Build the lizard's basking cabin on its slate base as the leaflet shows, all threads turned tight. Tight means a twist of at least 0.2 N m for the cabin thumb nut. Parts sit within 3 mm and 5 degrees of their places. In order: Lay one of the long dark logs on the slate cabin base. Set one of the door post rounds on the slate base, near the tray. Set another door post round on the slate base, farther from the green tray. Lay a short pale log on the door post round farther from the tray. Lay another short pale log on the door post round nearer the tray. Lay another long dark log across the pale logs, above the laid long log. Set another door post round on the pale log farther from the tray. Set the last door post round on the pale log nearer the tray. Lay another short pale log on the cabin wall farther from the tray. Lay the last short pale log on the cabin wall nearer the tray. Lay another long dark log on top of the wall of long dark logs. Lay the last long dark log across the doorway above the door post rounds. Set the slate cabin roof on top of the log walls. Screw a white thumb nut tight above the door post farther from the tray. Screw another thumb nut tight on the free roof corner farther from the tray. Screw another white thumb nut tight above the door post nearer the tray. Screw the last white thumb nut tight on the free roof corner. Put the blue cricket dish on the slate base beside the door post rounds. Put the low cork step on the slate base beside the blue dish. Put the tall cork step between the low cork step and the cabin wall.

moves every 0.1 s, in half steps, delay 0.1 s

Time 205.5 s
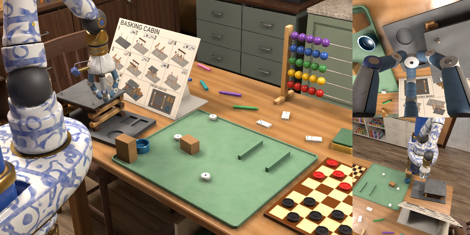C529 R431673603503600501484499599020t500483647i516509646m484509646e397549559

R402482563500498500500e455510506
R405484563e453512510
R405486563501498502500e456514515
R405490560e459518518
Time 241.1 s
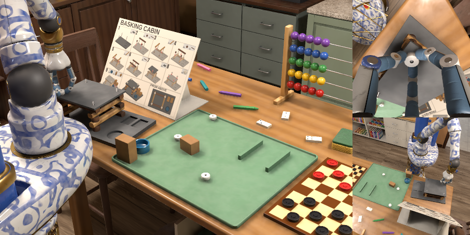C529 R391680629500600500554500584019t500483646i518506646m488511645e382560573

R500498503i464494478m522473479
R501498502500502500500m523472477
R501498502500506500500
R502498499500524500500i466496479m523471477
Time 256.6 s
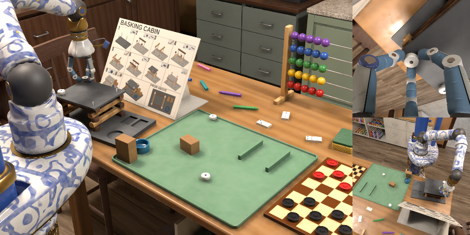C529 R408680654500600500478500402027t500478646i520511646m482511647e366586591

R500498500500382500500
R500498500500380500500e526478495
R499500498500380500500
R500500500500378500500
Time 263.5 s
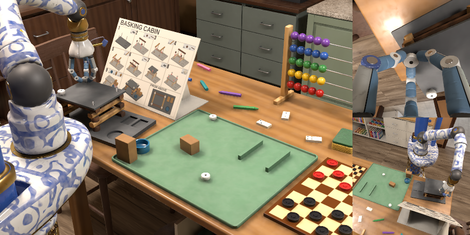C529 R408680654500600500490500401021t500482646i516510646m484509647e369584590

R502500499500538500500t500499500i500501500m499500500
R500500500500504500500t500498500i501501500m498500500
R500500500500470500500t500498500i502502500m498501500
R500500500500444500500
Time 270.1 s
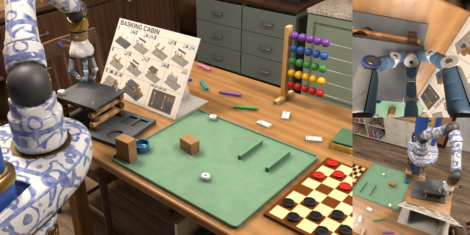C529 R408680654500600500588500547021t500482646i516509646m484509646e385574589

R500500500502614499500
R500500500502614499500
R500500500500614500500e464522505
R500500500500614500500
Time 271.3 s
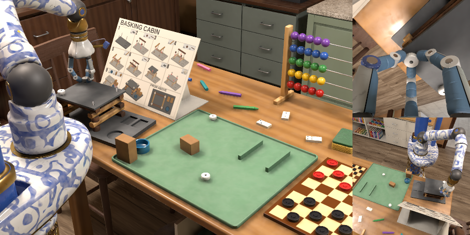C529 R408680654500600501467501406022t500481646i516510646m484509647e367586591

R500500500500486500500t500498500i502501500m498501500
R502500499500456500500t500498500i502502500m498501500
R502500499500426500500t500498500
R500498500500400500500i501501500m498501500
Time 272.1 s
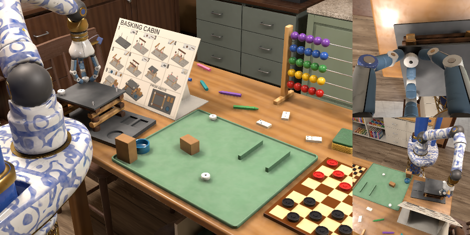C529 R408680654500600500547500412030t500477647i520511646m480511647e373581590

R502498499500378500500
R500498500500378500500
R500500500500380500500
R500500500500380500500
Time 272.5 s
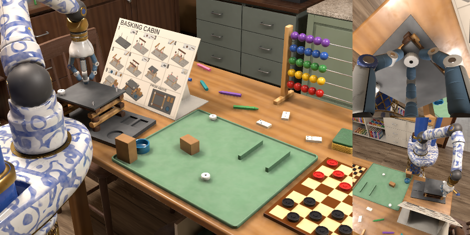C529 R408680654500600500598500480031t500477647i520511646m480511647e380576589

R500500500500380500500
R500498500500378500500e530488497
R500498500500380500500
R500498500500380500500
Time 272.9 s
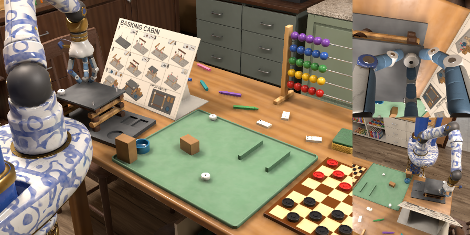C529 R408680654500600500578499563031t500477647i520511646m480511647e387573588

R502500499498380501500
R500500500498380501500
R500500500500380500500
R500500500500380500500
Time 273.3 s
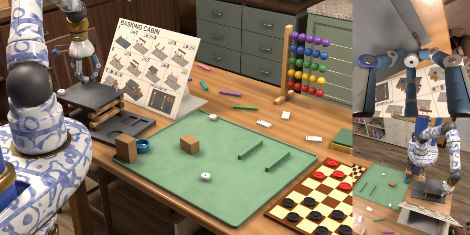C529 R408680654500600500501500600031t500477647i520511646m480511647e394571588

R500498500500380500500e529496499
R500498500500380500500
R499500498500378500500
R502500499500380500500
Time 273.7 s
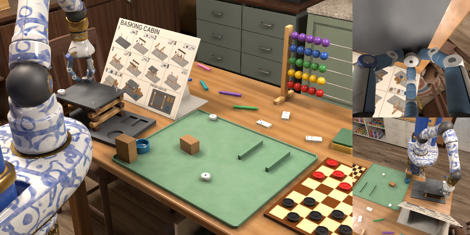C529 R407680654500600501424500565031t500477647i520511646m480511647e401570587

R500500500500380500500
R500498500500380500500
R500500500500380500500
R500500500500380500500
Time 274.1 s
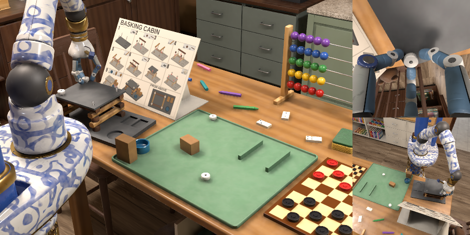C529 R407680654500600501401500483031t500477647i520511646m480511647e409570587

R500500500500380500500e529506499
R500500500500380500500
R500500500500392500500
R500500500500410500500
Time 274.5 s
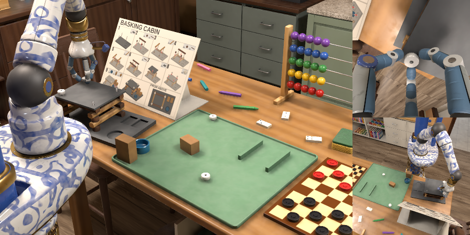C529 R407680654500600500450500414031t500477647i520511646m480511647e416571587

R500498500500440500500t500505500i496498500m505497500
R499500498500468500500
R502500499500488500500t500505500i496498500m505497500
R502500499t500501500i499500500m501500500
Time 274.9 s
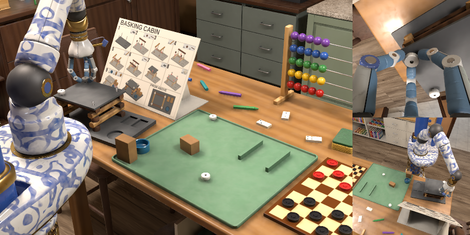C529 R407680654500600500495500400025t500480647i518510647m483510647e420572587

Rt500504498i496498498m506498497
Rt500507497i492495496m510495495
Rt500506497
R502500499500514500500i493496497
R502500499500538500500
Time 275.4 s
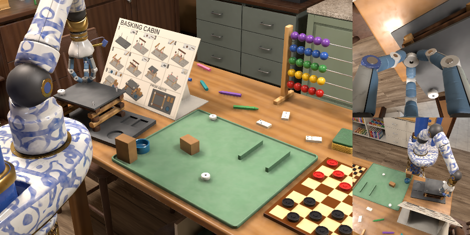C529 R407680654500600500495500400022t500481646i517509646m484509647e420572587

R502500499500566500500
R502498499500592500500t500507497i492497496
R500498500500608500500i491496496m510494495
R500500500500614500500t500508496i490496495m511493494
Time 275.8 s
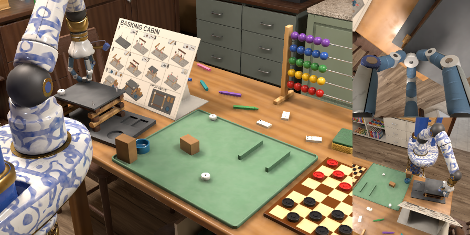C529 R408680654500600500445500416021t500481646i517508646m484509647e417571587

R502500499500614500500
R502498499500614500500t500508497
R502498499500614500500
R500498500500614500500
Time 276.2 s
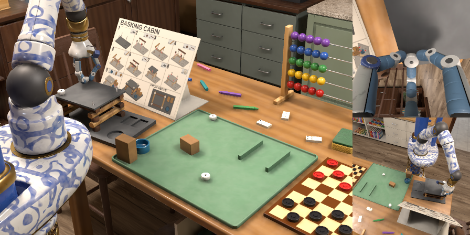C529 R408680654500600500401500485021t500482646i517509646m484510646e410570587

R500498500500612500500
R500498500500616500500
R499498498500616500500m510492495
R500498500500614500500
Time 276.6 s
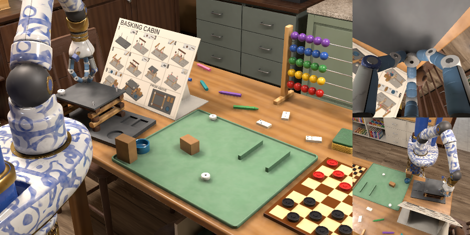C529 R408680654500600501422500562021t500482646i517509646m485510646e404570587

R500498500500612500500
R500498500500614500500e460504503
R500498500500616500500i489497496m509492495
R500498500500614500500
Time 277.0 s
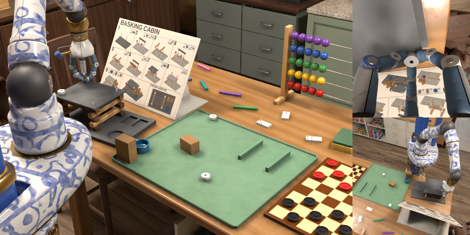C529 R408680654500600500493500600021t500482646i517509646m485509646e397570588

R500498500500614500500
R500498500500614500500
R500498500500614500500
R500498500500614500500
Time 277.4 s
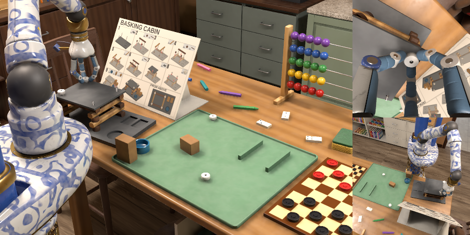C529 R408680654500600500569500572021t500482646i517509646m484509646e390572588

R500500500500612500500
R502498499502614499500e461516504
R502498499500614500500
R500498500500614500500
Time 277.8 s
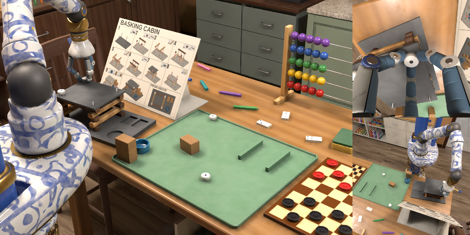C529 R408680654500600500600500498021t500482646i516509646m484509647e383575589

R500498500500616500500
R502498499499614498500
R502498499499614498500
R502498499500614500500
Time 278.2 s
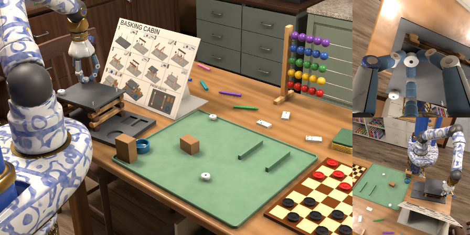C529 R408680654500600500566500425021t500482646i516509646m484509647e376578590

R502498499500614500500e467524502
R502498499500614500500
R500498500499602498500t500504498i495498498m505496497
R502498499500586500500t500499500i501500500m501500500
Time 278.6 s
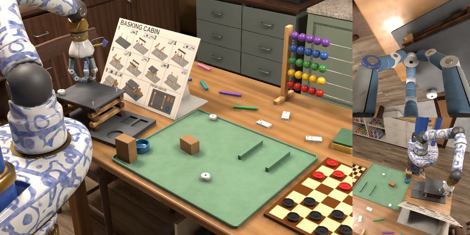C529 R408680654500600500490500401021t500481646i516509646m484509647e370583590

R502498499500556500500m500501500
Rt500498500i501501500m499500500
R500500500499486498500t500498500i502502500m498500499
R500500500500456500500t500497500i503502500m498500499
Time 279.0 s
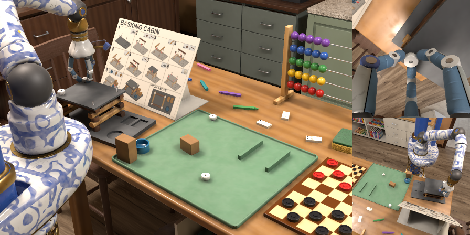C529 R408680653500600500459500409025t500479647i517510646m482511647e367585591

R500500500500426500500i502501500
R500500500500402500500m498501500e519484499
R500498500500386500500
R500500500500380500500m499501500
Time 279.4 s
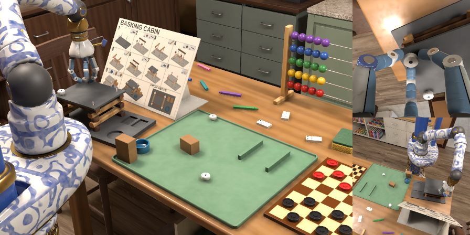C529 R408680654500600500516500401030t500477647i520511646m480511647e370583590

R502498499500378500500i501501500
R500498500500378500500
R500500500500380500500
R500500500500380500500
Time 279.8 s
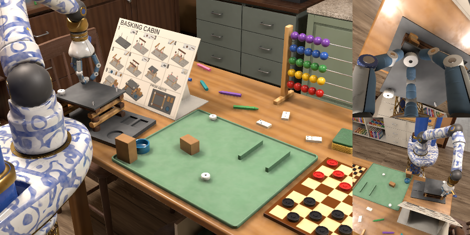C529 R408680654501600500591500459031t500477647i520512646m480512647e379577589

R500498500500380500500e529484496
R500498500500378500500
R500500500500380500500
R502500499498380501500
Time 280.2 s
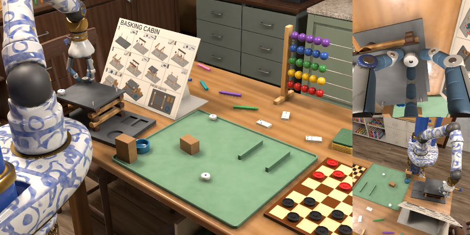C529 R408680654501600501594499535031t500477647i520512646m480512647e384574589

R500498500498382501500
R500498500500382500500
R500500500500380500500
R500500500500378500500e532494499
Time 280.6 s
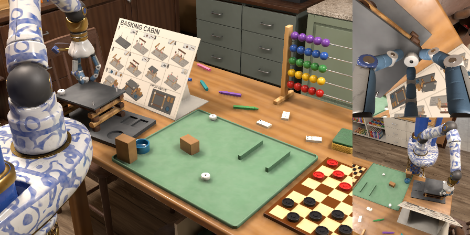C529 R408680654501600501534499594031t500477647i520512646m480512647e392571588

R500500500498378501500
R499500498498380501500
R502498499500380500500
R500498500500380500500
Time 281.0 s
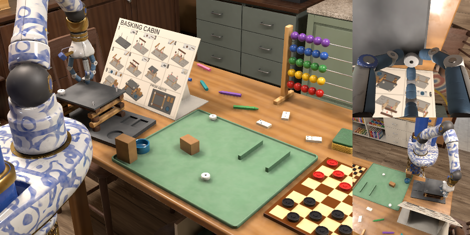C529 R408680654500600500449500586031t500477647i520512646m480512647e399570588

R500498500500380500500
R500500500500380500500
R500500500500380500500e529500499
R500500500500380500500
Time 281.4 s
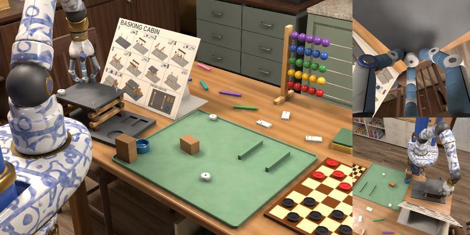C529 R408680654500600500400500505031t500477647i520512646m480512647e408570587

R500500500500380500500
R500500500500380500500
R500500500500380500500
R500500500500380500500
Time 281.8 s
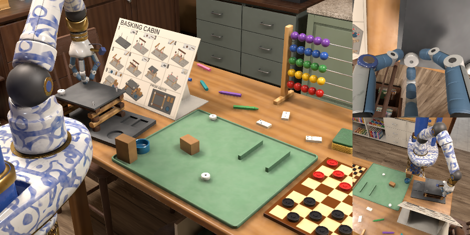C529 R408680654500600500424500434031t500477647i520512646m480512647e413570587

R502500499500390500500
R502498499500410500500
R500500500500440500500t500505500i496498500m504498500e512504499
R500500500500470500500
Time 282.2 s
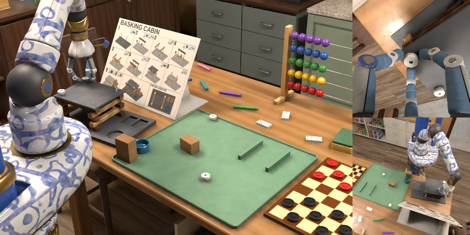C529 R408680654500600500491500400029t500478647i520512646m480511647e421572587

R499500498500488500500t500505500i496498500m504498500
Ri496497500m505498500
R500500500t500500499i496497500m500500499
Rt500503499i499499500m502499499
R500500500t500506498i495497497m506496497
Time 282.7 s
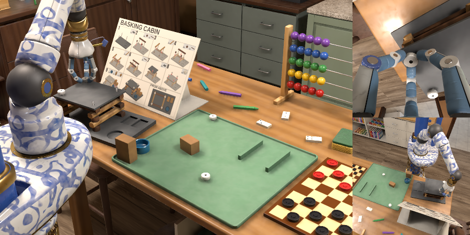C529 R408680654500600500496500400023t500480647i516509647m482510647e421572587

R500500500500514500500t500511496i489494494m513492494
R500500500500538500500t500517492i481489489m520488489
R500498500501566502500t500520490i478487486m523486486
R500498500500594500500t500520489i476487484m524485484
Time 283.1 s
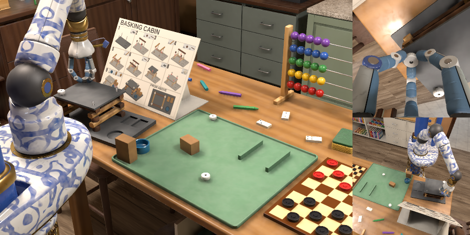C529 R408680654500600500478500402020t500483647i515509646m484509646e420572587

R500498500500612500500t500522487i473485481m527484481
R500498500500618500500t500525485i471484478m529482478
R500498500500618500500t500525485i470483477m530481477
R500498500500620500500
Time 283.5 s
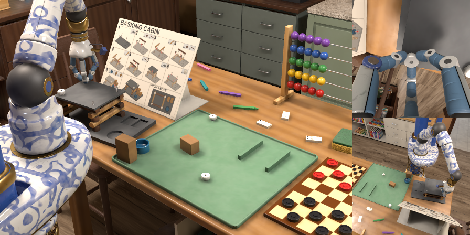C529 R408680654500600500409500458019t500483646i515509646m485509646e412570587

R500498500500618500500e458496501
R500498500500618500500
R500498500500618500500
R500498500500618500500
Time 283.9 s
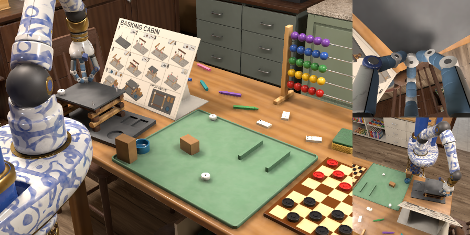C529 R408680654500600501405500531019t500483646i515509646m485509646e406570587

R500498500500620500500
R500498500500618500500
R501498502500618500500
R501498502500616500500
